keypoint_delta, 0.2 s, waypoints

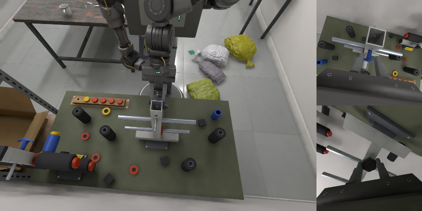R -6 769 313, -8 1 -100, 77 64 -5, 38. L -1 486 283, -4 87 -49, -100 0 7, 32. Base. Camera 884, 0 89 45, 100 0 0

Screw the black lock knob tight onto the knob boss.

R505500499508504499492492500 L498500500501500500501500500 B500500500
